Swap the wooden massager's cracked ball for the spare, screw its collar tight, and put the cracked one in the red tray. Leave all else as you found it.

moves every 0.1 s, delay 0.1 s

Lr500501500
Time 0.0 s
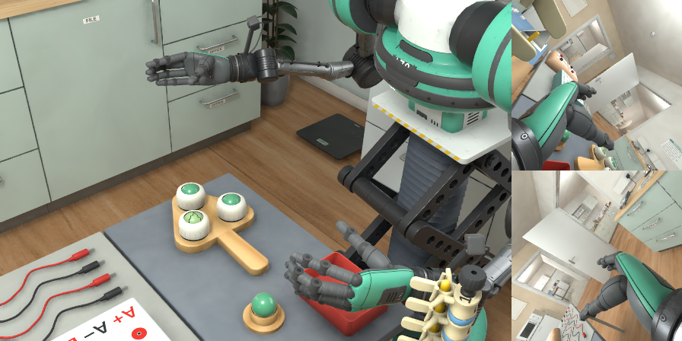C535 R455641538441493419419502559096t515488623i521606624m504606625r487607622l472604602e570668608 L523645412425483564563512576096t515512623i521394624m504394625r487393622l472396602e627675463

L499500506499501499500t500494501i500506501m500506500r500506500l500504502
L497502514497502497500t500489501i500511501m500512500r500512500l500509504
L493504527494504495500t500492501i500507501m500511500r500511500
L490506540491505493500t500495500i500505500m500505500r500505500l500504502
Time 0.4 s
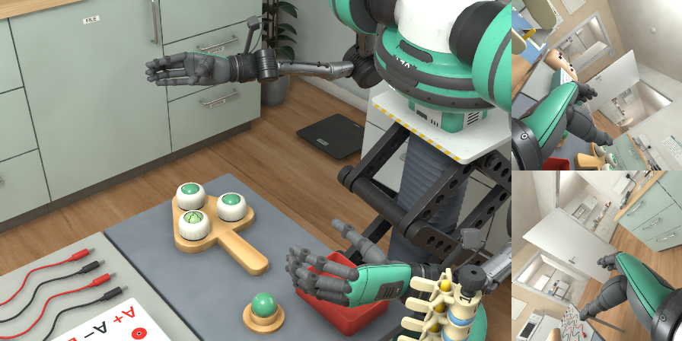C535 R455641538441493419419502559096t515488623i521606624m504606625r487607622l472604602e570668608 L522647418427489567566512574083t515503624i521404626m504404625r487404622l472404606e629674463

L488507550489507491500t500496500i500502500m500501500r500502500
L487507554488507490500t500489501i500505500m500501500
L486507555488508490500t500498500i500501500
L486508554488508491500t500502500l501501501
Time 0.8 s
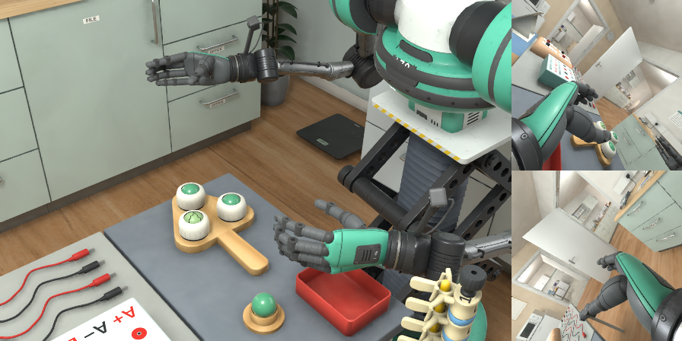C535 R455641538441493419419502559096t515488623i521606624m504606625r487607622l472604602e570668608 L516650439433509574574514565073t515495625i521408626m504406625r488406622l472404607e635673463

L487508553488508491500
L487507551488507491500l500501500
L489505543490506492500
L492504531493504494500
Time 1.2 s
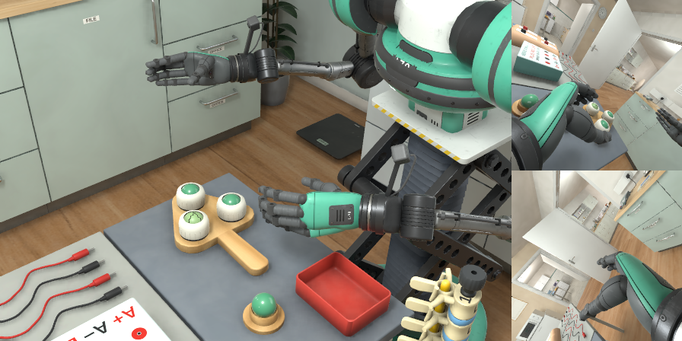C535 R455641538441493419419502559096t515488623i521606624m504606625r487607622l472604602e570668608 L511654460443529577582514555077t515499625i521407626m504406625r488406622l473408608e635672460

L496503517496502496500
L498501507
hold
hold
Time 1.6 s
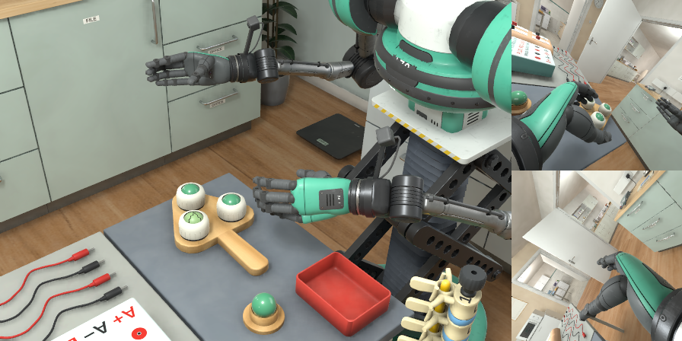C535 R455641538441493419419502559096t515488623i521606624m504606625r487607622l472604602e570668608 L510655465446534577584513553077t515499625i521407626m504406625r488406622l473409608e634672460

hold
B501500505
B503499517
B507497534
B511496550
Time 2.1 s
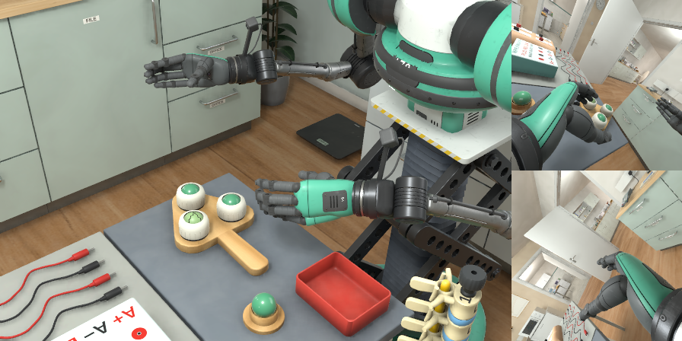C535 R454641532445493417417502555096t515488623i521606624m504606625r487607622l472604602e565668607 L513655460442534574581514557077t515499625i521407626m504406625r488406622l473409608e636672461

B513495562
B515495569
B515495572
L501499500 B515495570
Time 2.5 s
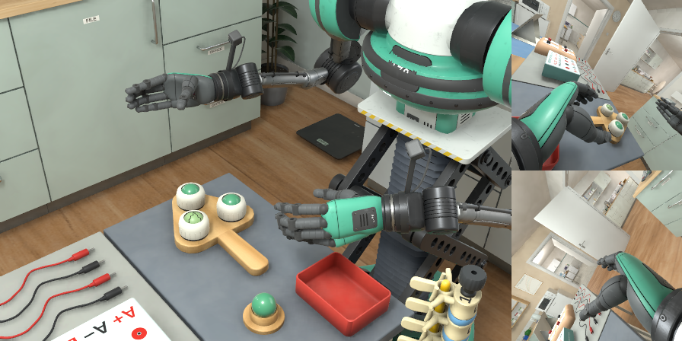C535 R450641503461493408408502539096t515488623i521606624m504606625r487607622l472604602e546668598 L521655444429534562569513571077t515499625i521407626m504406625r488406622l473409608e643672468

B513495564
B511496553
B507497538
B504498520
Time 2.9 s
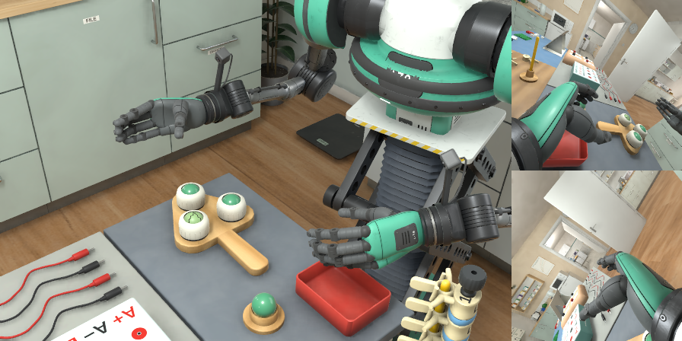C535 R452641480476494403403503524096t515488623i521606624m504606625r487607622l472604602e532668588 L531655432421534551557513581077t515499625i521407626m504406625r488406622l473409608e648672475

hold
hold
hold
hold
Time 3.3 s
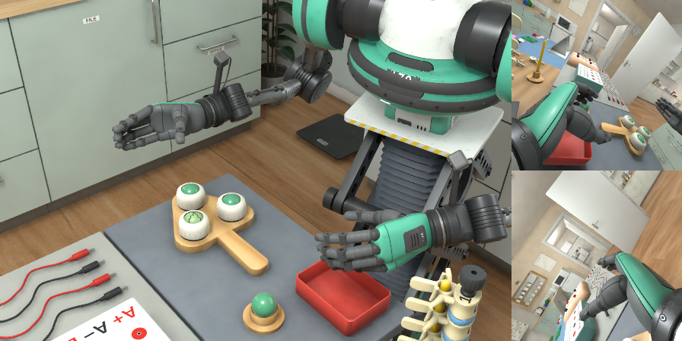C535 R452641478477493403403502523096t515488623i521606624m504606625r487607622l472604602e531668587 L532655432420534550556513581077t515499625i521407626m504406625r488406622l473409608e648672476

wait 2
Ri501500500r500489501l500498501
Ri502500500m501500500r500458494l502476507
Ri502500500m502500500r502437467l506446496
Rm502500500r503452448l507440467
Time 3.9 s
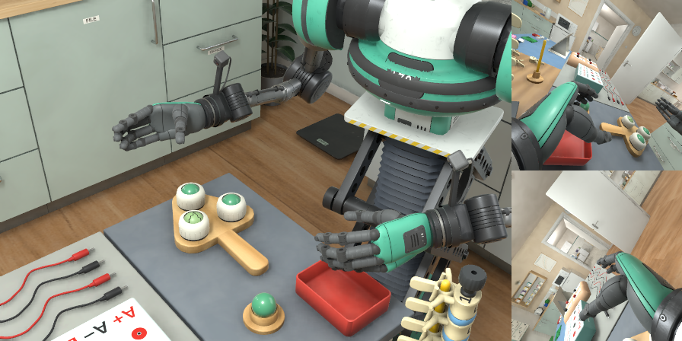C535 R452641478477493403403502523096t515488623i523605624m505606625r487574619l473587608e531668587 L532655432420534550556513581077t515499625i521407626m504406625r488406622l473409608e648672476

Rl504464455
Rl501491467
Rl500501486
Rr500500495l501500495
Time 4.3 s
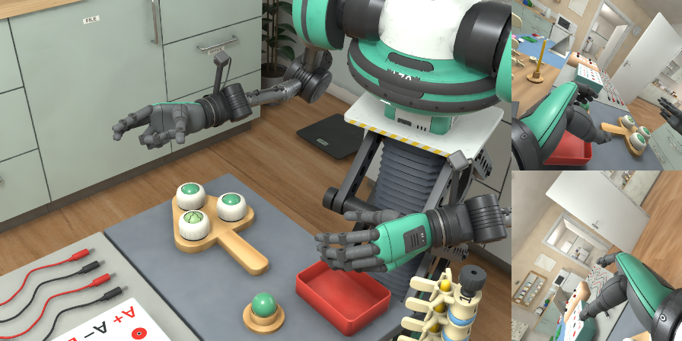C535 R452641478477493403403502523096t515488623i523606624m506606625r490540571l478538564e531668587 L532655432420534550556513581077t515499625i521407626m504406625r488406622l473409608e648672476

Rl501501497 Lt500501500i500499500m500502500
Rr500500498 Lt500504500i498495500m500516496r500509500l500499500
Rr500500499 Lt500508499i496491499m500535482r500530491l502519502
Lt500510498i495490498m502544460r501547468l506546488
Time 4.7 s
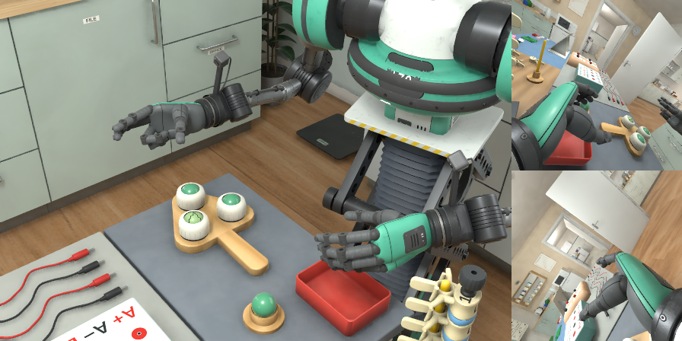C535 R452641478477493403403502523096t515488623i523606624m506606625r490540567l479539560e531668587 L532655432420534550556513581076t515502625i520403626m504418622r488413621l473410609e648672476

Lt500509498i496493498m502529457r503540449l506550462
Lm502512471r501518461l502527455
Lr501504480l500504469
Lt500501500l500498486
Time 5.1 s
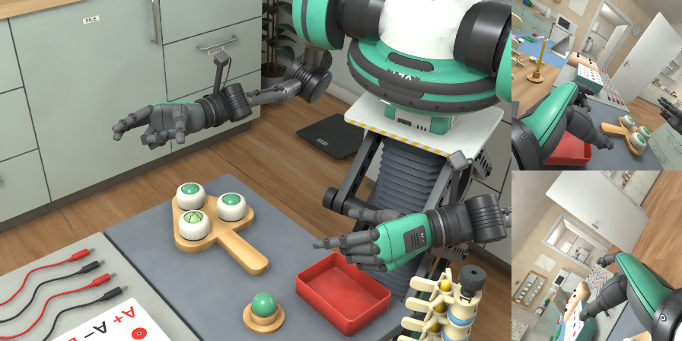C535 R452641478477493403403502523096t515488623i523606624m506606625r490540566l479539560e531668587 L532655432420534550556513581071t515512623i515395624m506456576r490459571l478463568e648672476

Lm500500499r501501497
Rt500501500i500497501m500499500 Lt500496501i500504501r500500498
R502498495500499500500t500506501i500490501m500493500 Lt500487502i500513502
R506496487501496501500t500512501i500486501m500488500 Lt500483502i500517502
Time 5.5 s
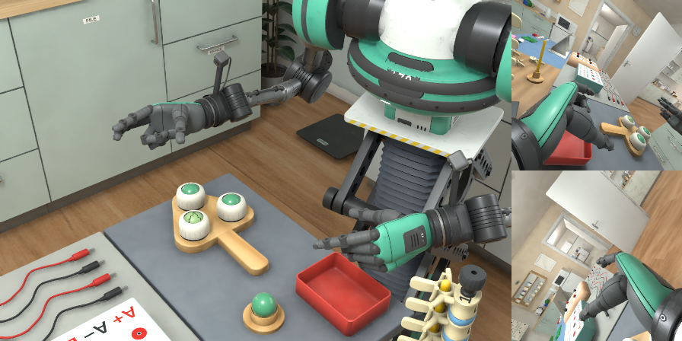C535 R452641478477493403403502523096t515488623i523603625m506606625r490540566l479539560e530668587 L532655432420534550556513581068t515510623i515397624m506456575r490460567l479461560e648672476

R512493474502493501500t500513501m500488500 Lt500486501i500514501
R517490464504490502500t500504500m500495500 Lt500489500i500510500
R522488457505488503500t500502500m500496500e455497489 Lt500497500i500503500
R526488455507486504500t500502500i500498500e449493487 Lt500496500i500503500
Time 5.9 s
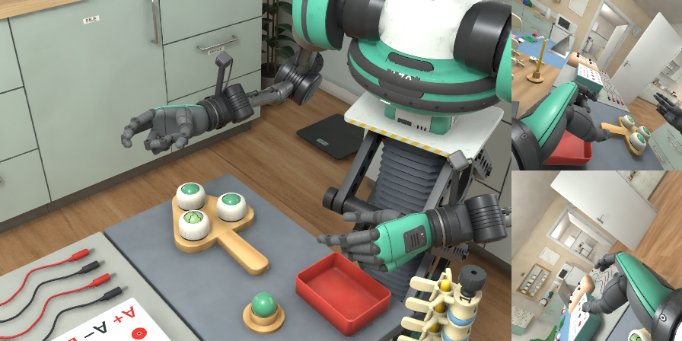C535 R458638467488497401401500512077t515500624i523591626m506593625r490540566l479539560e518668583 L532655432420534550556513581041t515492625i515416626m506456575r490460566l479461560e648672476

R529490457509485506500t500501500i501500500m500499500e449489486 Lt500496500i500503500m500500499r500500499l500500499
R530493460510485507500t500503500i500499500m500499500e451487484 Lt500502500i500499500
R530495465511486508500t500501500i500501500e455484484 Lt500502500i500501500
R529497469511486508500e459482483 Lt501492499i501509499m500500499r500500499l501500499
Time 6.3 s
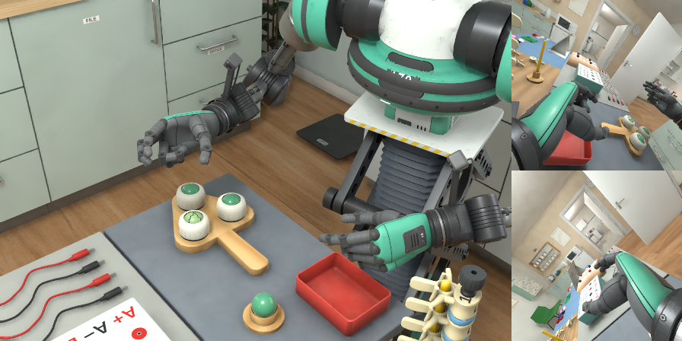C535 R470635449507509401401491492073t515503624i524590626m506591625r490540566l479539560e499664576 L532655432420534550556513582040t515491625i515417626m506456574r490460566l478461559e648672476

R528500474512487509500e463480485 Lt500499500i500501500m500500501r500500501l501500500
R526503478513487509500e466480485 Lt500500499m500500501r500500501
R523505483513488510500e470480486 Lt500503500l500500501
R520507486513489510500e474481487
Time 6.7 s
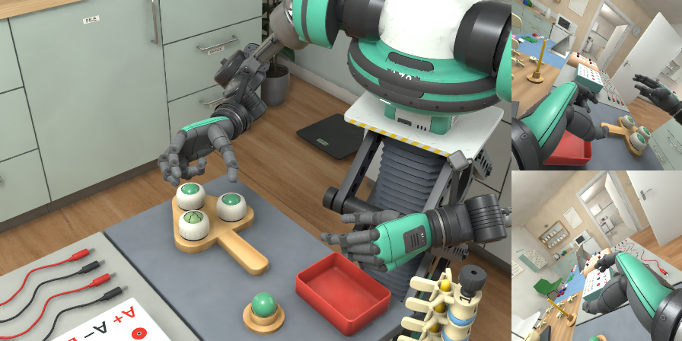C535 R482636439522527406406482472073t515503624i523591626m506591625r490540566l479539560e485656570 L532655432420534550556513581037t515489624i515418626m506456574r490460566l479461559e648672476

R518509489513490511500e477481488 L496502501499501498500
R515510491513490511500 L490505504498502496500
R512512494513491511500 L482510507496504493500
R509513496514492511500 L474514510495506490500
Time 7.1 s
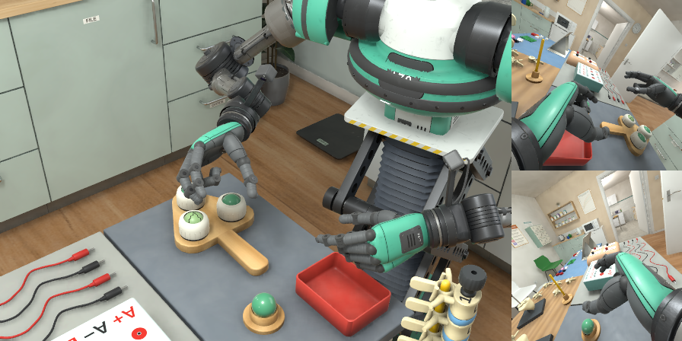C535 R489641435529547417414475456073t515503624i523591626m506591625r490540566l479539560e477649565 L530657433422537551558513580038t515490624i515418626m506456574r490460566l479461560e645673473

R507514499514492511500 L467517512493507488500
R504514501514492511500 L464519513492507486500
R502515504514493511500 L463520514492508486500
R499515506515493511500 L463520514492508486500
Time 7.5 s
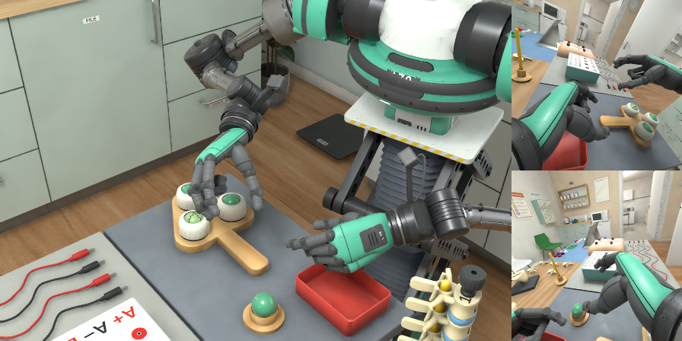C535 R491648436528567431424472442073t515503624i523591626m506591625r490540566l479539560e472643563 L517665438436555553568509573038t515490624i515418626m506456574r490460566l479461560e633673463

R496516508515493511500 L465519514492508486500
R494515509515494511500 L467517513493507487500
R491515512515495510500 L474514510494505490500
R488515514515495510500e492484501 L483509507496503493500
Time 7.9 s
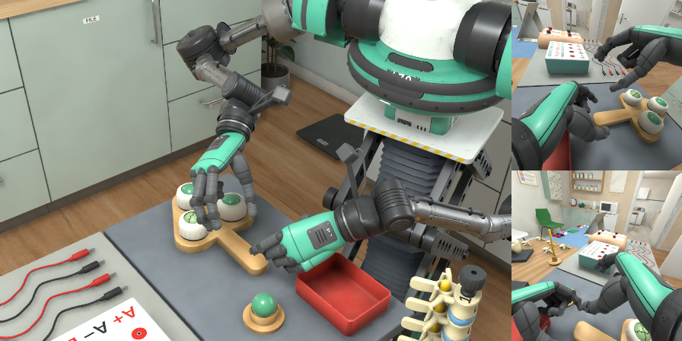C535 R489655440522583449434474430073t515503624i523591626m506591625r490540566l479539560e469638562 L503673443453570553577502564038t515490624i515418626m506456574r490460566l479461560e619671457

R485514517516495510500 L491505504498502496500
R484513519516495510500 L496502502
R482512522517496509500
R479512524517496509500
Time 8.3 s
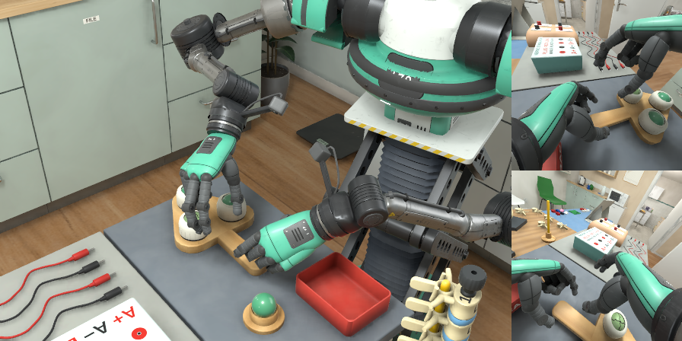C535 R483662448512595470442483421073t515503624i523591626m506591625r490540566l479539560e466632563 L500675445458574553578500562038t515490624i515418626m506456574r490460566l479461560e616671456

R478510526517497508500
R478509527516497507500
R482505523513498505500
R487503516509499504500
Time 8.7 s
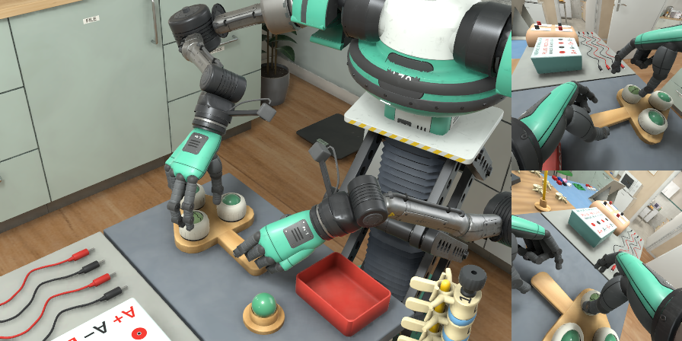C535 R473666459502600493447495416073t515503624i523591626m506591625r490540566l479539560e465627567 L500675445458574553578500562038t515490624i515418626m506456574r490460566l479461560e616671456

R493502509505499502500
R497501504
R499500501501500500500
hold
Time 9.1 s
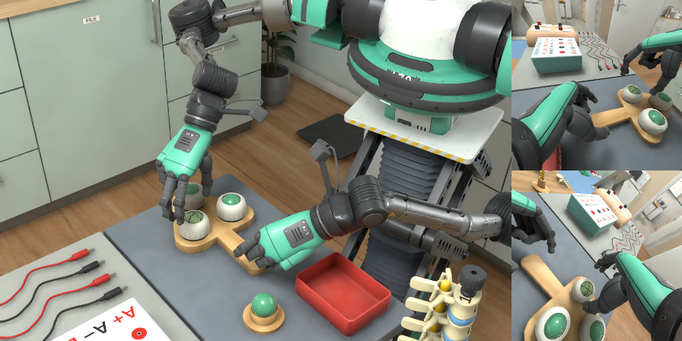C535 R471667463500600500448500415073t515503624i523591626m506591625r490540566l479539560e465626568 L500675445458574553578500562038t515490624i515418626m506456574r490460566l479461560e616671456

hold
R500507501t500501500m500499500 L500506500
R500516503t500504500i500499500m500498500 L500513499t500496500i500502500
R500522504t500515500i500493500m500493499r500501498l500500498 L501519499t500491500i500508500
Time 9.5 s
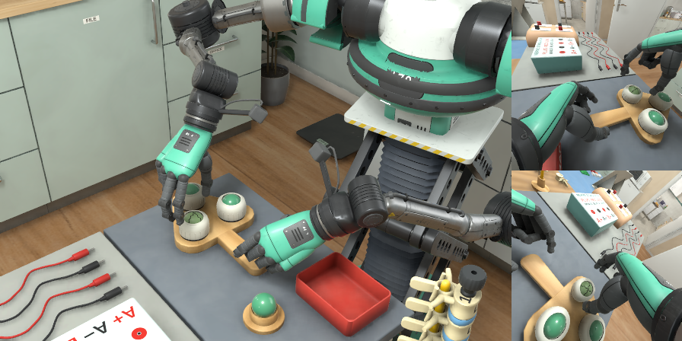C535 R471669463500600500448500415072t515503624i523591626m506590625r490540566l479539560e465627568 L500677445458574553578500562038t515490624i515418626m506456574r490460566l479461560e616671457

R500522502t500504500i500496500m500496500r500501500l500499500 L501519499t500487500i500511500
R500520501t500504500i500496500m500495500r500500501l500500501 L501518500t500489500i500512500
R500517500t500503500i500496500m500495501r500500501l500500501 L500514500t500490500i500509500
R500510500t500503500m500495500 L500508500t499501499i500503499
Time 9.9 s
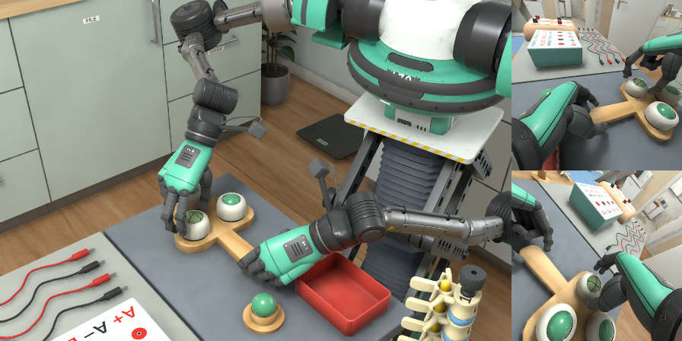C535 R470677464500600500447500415059t515511625i523585626m506584625r490540566l479539560e466629569 L500684444458574553578500562021t516479625i515429626m506456574r490460566l479461560e618672458

Rt500498500i500496500m500495500 L500504500t500489497i502513496m500500498r500499498l500500499
Ri500495500m500495500 Lt501477493i503524492m500500497r500500497l501500497
Ri500495500m500495500 Lt502469490i504531489m500500497r500500497
Ri500495500m500498500 Lt502469490m500500497r500500497l501499497
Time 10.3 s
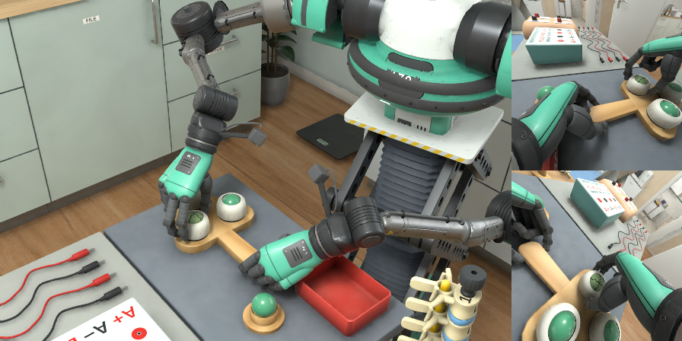C535 R470679464500600500447500415054t515510625i523579626m506578625r490540566l479539560e466629569 L500686444458574553578500562020t516478624i515431625m506456572r490460564l479461558e618672458

Rt500503500i500499500 Lm500500497r500500497
R501500501500498500500t501515499i500494499m500493498r500500498l500500498 Lt502469490m500500497r500500497l500500498
R501500500500488500500t502527496i499488498m500488497r500500497 Lm500500497r500500497l500500498
R500500500500476500500t502532493i499484497m500484495l501500497
